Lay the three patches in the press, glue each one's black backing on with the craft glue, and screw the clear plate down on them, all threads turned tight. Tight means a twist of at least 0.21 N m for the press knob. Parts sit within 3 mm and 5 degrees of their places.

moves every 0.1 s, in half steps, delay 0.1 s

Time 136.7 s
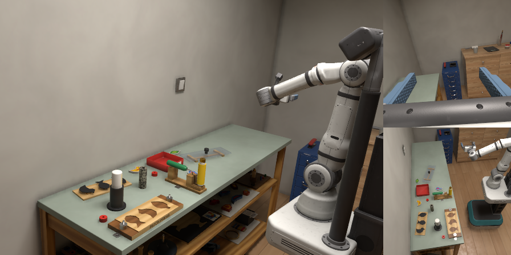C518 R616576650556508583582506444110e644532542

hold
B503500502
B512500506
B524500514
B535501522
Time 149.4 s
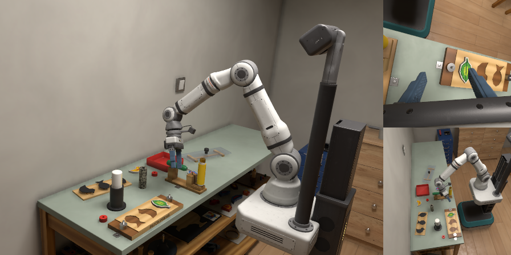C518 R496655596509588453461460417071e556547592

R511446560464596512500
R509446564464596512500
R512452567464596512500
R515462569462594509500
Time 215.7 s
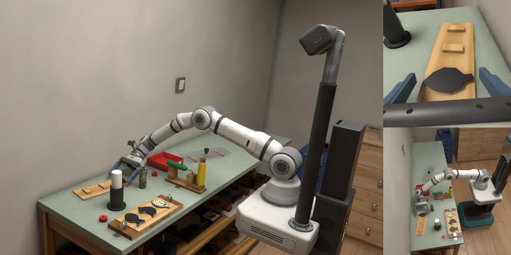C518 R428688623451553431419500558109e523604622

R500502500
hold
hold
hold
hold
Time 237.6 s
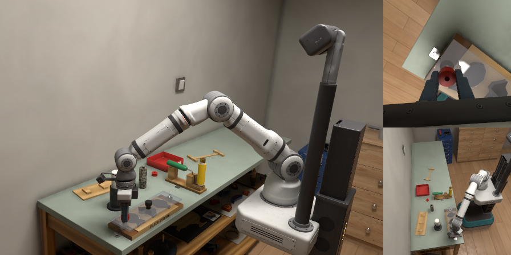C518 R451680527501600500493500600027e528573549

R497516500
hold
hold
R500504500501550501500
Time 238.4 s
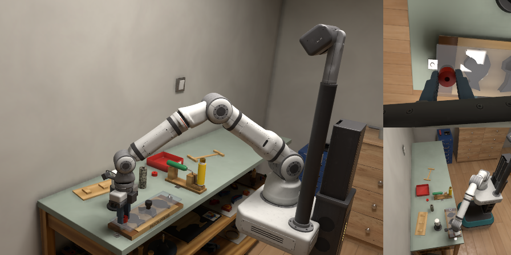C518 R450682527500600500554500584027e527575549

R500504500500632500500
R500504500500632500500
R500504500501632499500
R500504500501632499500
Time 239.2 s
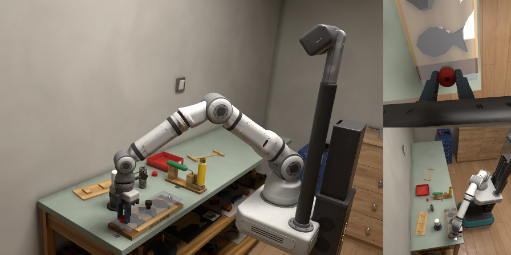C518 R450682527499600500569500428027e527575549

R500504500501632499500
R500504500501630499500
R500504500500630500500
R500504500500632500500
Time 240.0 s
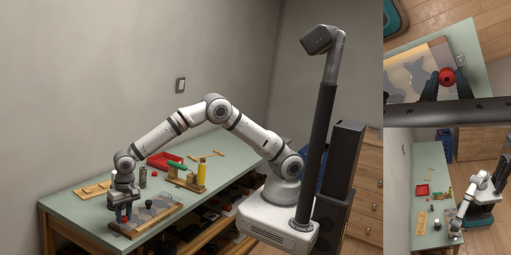C518 R450682527500600500414500449027e527575549

R500504500501632501500
R500504500500632500500
R500504500500632500500
R500504500500632500500
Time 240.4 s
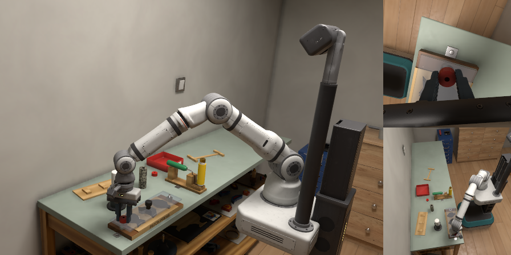C518 R450683527500600500406500535027e527575549

R500504500501624501500
R500504500500582500500
R500504500500536500500
hold
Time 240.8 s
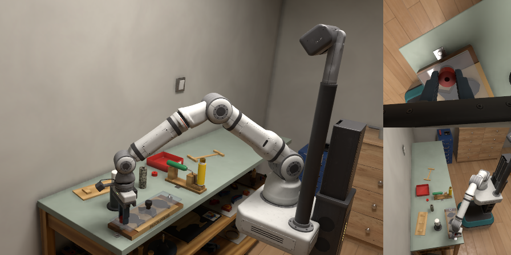C518 R450683527500600499450500587027e527575549

hold
R500504500501500499513
hold
hold
hold
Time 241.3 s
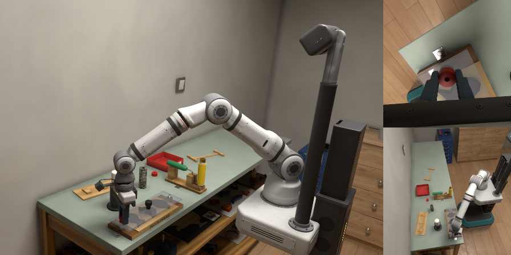C518 R450683527500600500451500587027e527575549

hold
hold
R501496501500492500500
R500498500499450501500
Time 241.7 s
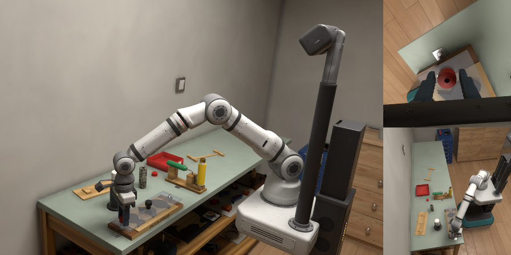C518 R450683527500600500451500587040e527576549

R500498500499404501500
R501500499500378500500
R501498499500372500500
R500500500499372499500
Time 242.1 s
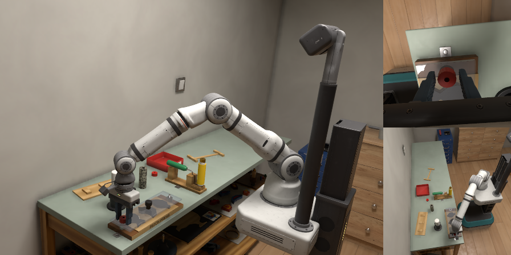C518 R450683527500600500414500550040e527575549

R500498500499372499500
R501500501499372499500
R500500500500372500500
R500500500500372500500
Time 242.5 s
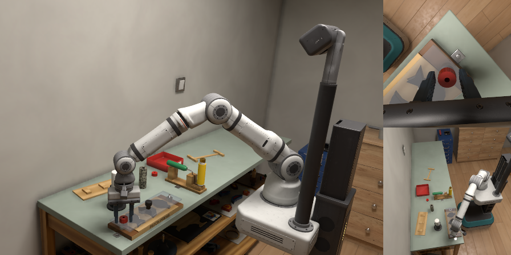C518 R450683527500600500406500465040e527575549

R500498500499370499500
R500498500499370499500
R500500500497372500500
R500500500499372501500
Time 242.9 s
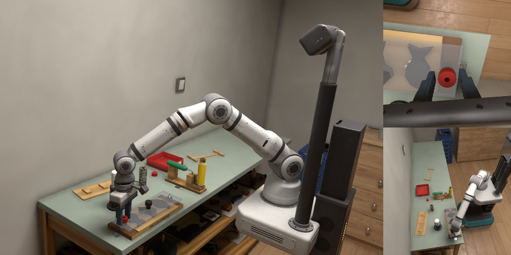C518 R450683527500600500468500405040e527575549

R500498500500372500500
R500498500500372500500
R500500500499372499500
R501500501499372499500
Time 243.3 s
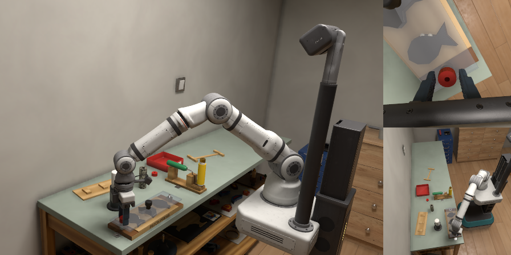C518 R450683527500600500553500415040e527575549

R501500501500370500500
R500500500499370501500
R500498500499372501500
R500498500500372500500
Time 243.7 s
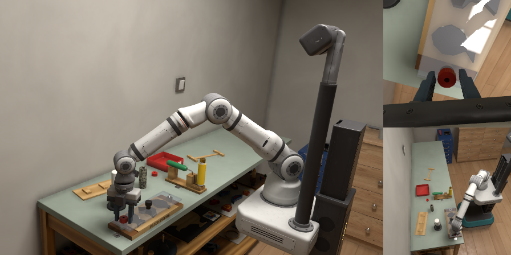C518 R451683527500600500599500488040e527575549

R500498500500372500500
R501500499499372499500
R500500500499372499500
R500500500500370500500
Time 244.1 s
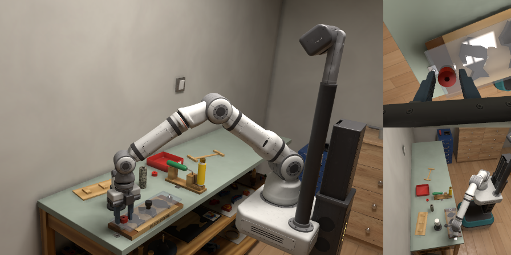C518 R450683527500600500572500569040e527575549

R500500500499378501485
R500498500499414501500
R500498500500454500500
R500500500500482500500
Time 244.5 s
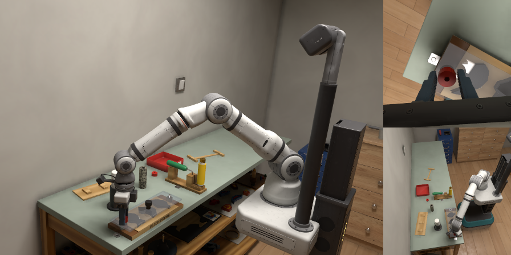C518 R450683527500600500502500600030e527575549

hold
hold
R500500500500550500500
R500500500500600500500
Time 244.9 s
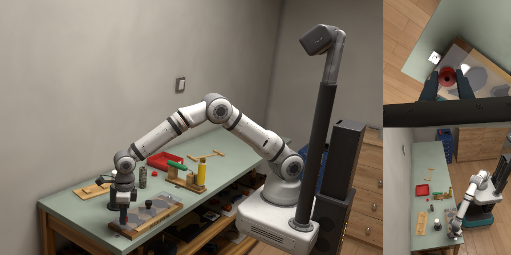C518 R450682527500600500493500600029e527575549

R500500500500628500500
R500500500501630499500
R500500500501630499500
R500500500503630500500
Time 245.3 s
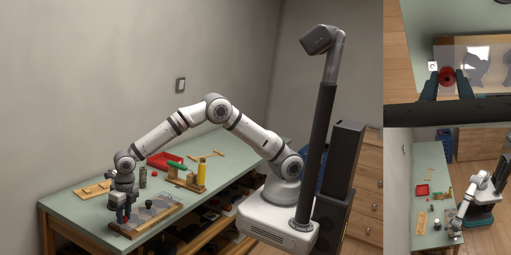C518 R450683527500600500564500576029e527575549

R500500500503630500500
R501500501503630500500
R501500501500630500500
R501500501500630500500
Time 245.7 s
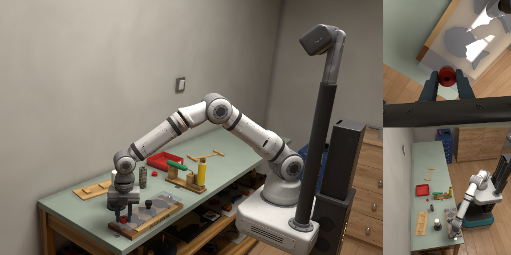C518 R450683527500600500600500497029e527575549

R501500501501632499500
R501500501501632499500
R501500501501630499500
R501500501501630499500
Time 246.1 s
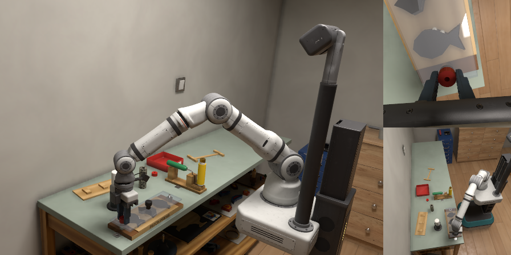C518 R450683527500600500560500420029e527575549

R501500501503630500500
R501500501503630500500
R500500500501630501500
R500500500500630500500
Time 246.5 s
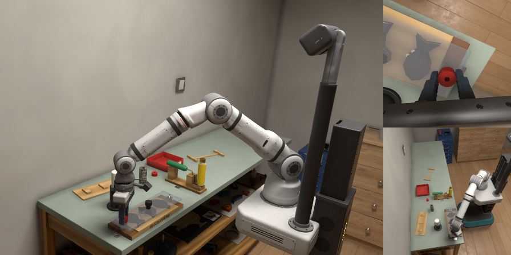C518 R450683527500600500475500403029e527575549

R500500500501630499500
R500500500501632499500
R500500500503632500500
R500500500503630500500
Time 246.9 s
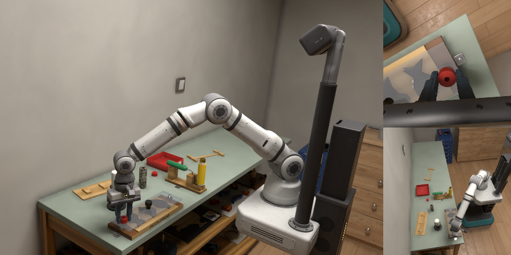C518 R450683527500600500409500460029e527575549

R500500500503630500500
R500500500500630500500
R500500500500630500500
R500500500501622501500
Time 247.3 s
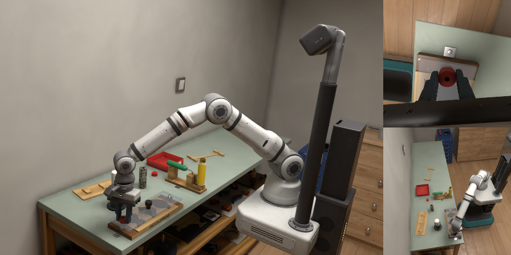C518 R450683527500600500411500547029e527575549

R500500500501582501500
hold
R500500500500506500500
hold
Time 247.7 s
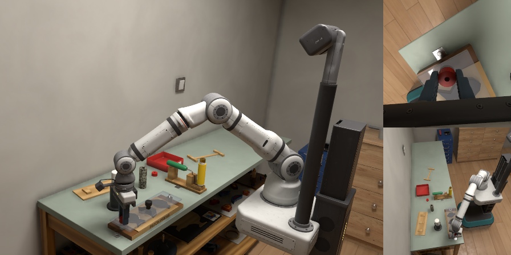C518 R450683527500600500452500588029e527575549

hold
R500500500500500500511
hold
hold
hold
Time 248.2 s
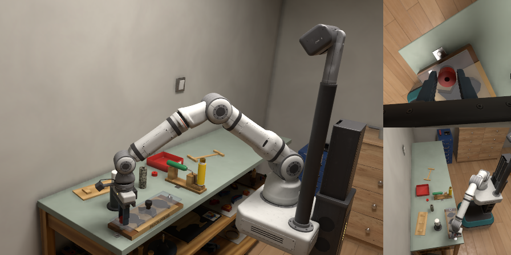C518 R450683527500600500452500588038e527575549

R500498500500474500500
R500500500500426500500
R500500500500388500500
R501500499500374500500
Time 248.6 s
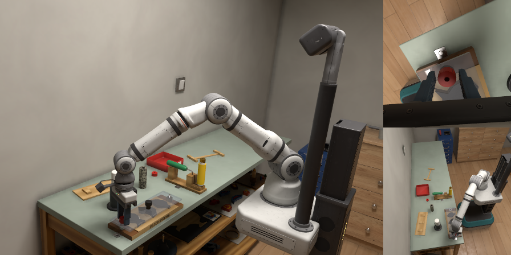C518 R450683527500600500435500576040e527575549

R500498500500372500500
R501498501499370499500
R501500501499370499500
R500500500499372499500
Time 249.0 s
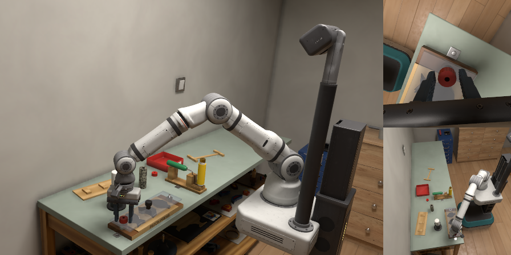C518 R450683527500600500400500498040e527575549

R500500500500372500500
R500500500500372500500
R501500499499372499500
R500498500499372499500
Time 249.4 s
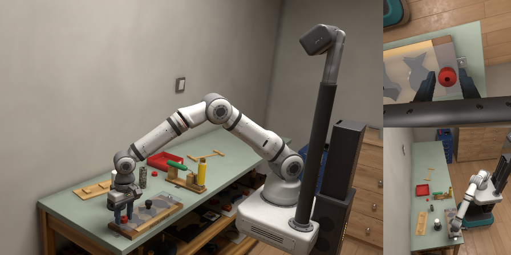C518 R450683527500600500439500421040e527575549

R500500500499370499500
R500500500499370501500
R500500500499372501500
R500498500500372500500
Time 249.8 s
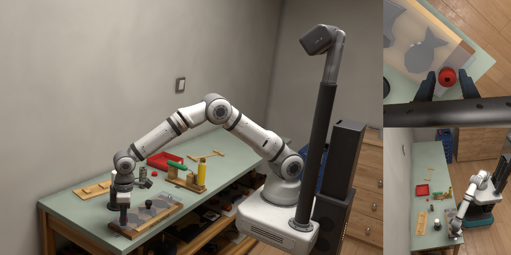C518 R450683527500600500523500403040e527575549

R500498500500372500500
R500500500499370499500
R500500500499372499500
R500500500500372500500
